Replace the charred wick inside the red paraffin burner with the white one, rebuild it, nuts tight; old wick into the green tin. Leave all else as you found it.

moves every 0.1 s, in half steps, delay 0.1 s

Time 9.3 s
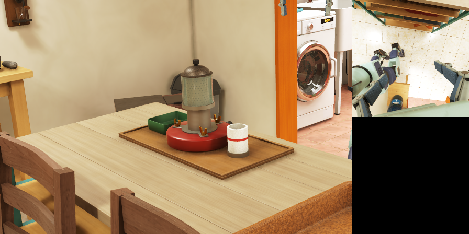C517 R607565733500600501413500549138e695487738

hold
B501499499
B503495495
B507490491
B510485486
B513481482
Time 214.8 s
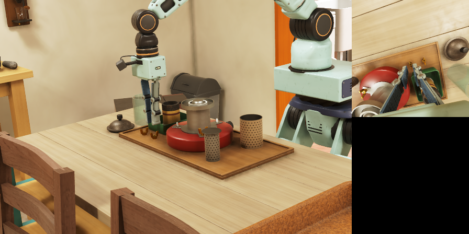C517 R475621648500600500440500580018e549509673

R500542500
R501540502501500502500
R501526502
R500512500
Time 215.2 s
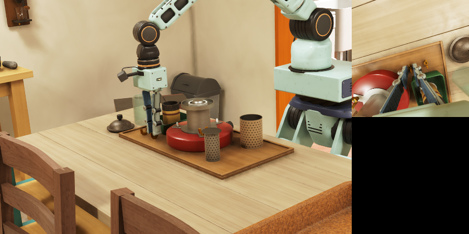C517 R476629648500600500440500580018e547513672

R499502498500500500500
R500500500
hold
R500500500500500500482
hold
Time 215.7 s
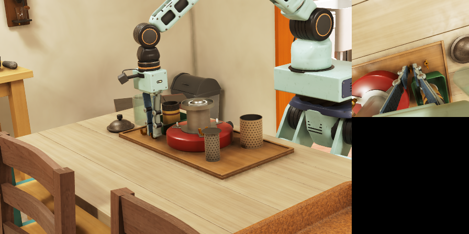C517 R476630648500600500440500580018e547513672

hold
hold
hold
hold
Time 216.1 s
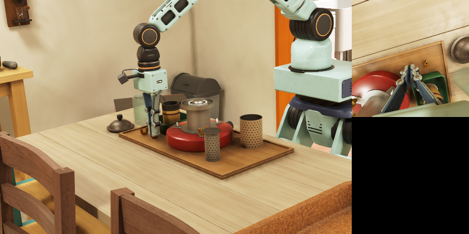C517 R476630648500600500440500580003e547513672

hold
hold
R500490500
R500480500500494500500
R500470500500460500500
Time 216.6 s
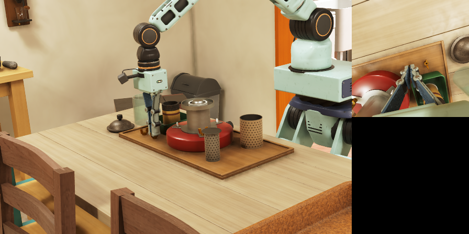C517 R476629648500600500440500580003e547513672

R500466500499422498500
R503462500497400497500
R503458500497390500500
R504456499497384500500
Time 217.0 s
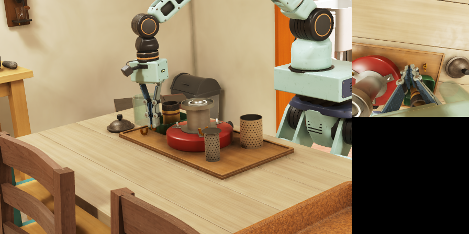C517 R476622648501600500409501542003e547510677

R506456498497384500500
R507458496496386498500
R510460497496384498500
R515462495494384500500
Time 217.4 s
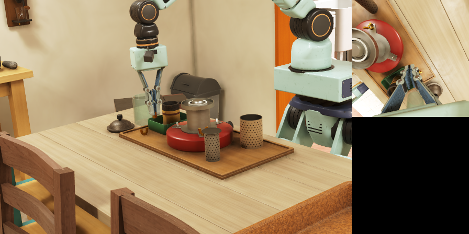C517 R477613648502600499410502457003e546506685

R521466490493382501500
R529476488493384501500
R535490486494386500500
R538502486494386500500e502492514
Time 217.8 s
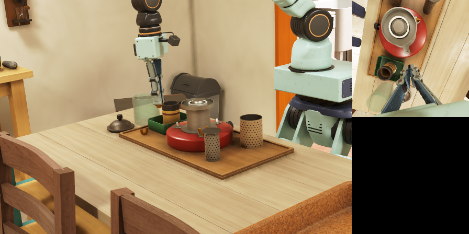C517 R481605646504600497475499403003e547503692

R535510486493394501500e500496516
R528510489493416501500e491502523
R519508494494444500500e477514538
R509502495497472500500e479514534
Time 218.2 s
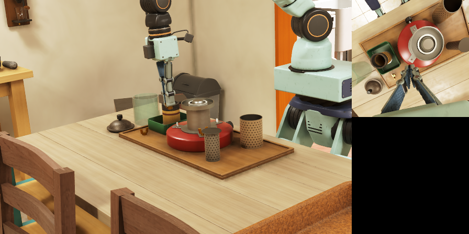C517 R489607643506600497549495413003e547503696

R502500499499492498500
hold
R500502500500500500500
hold
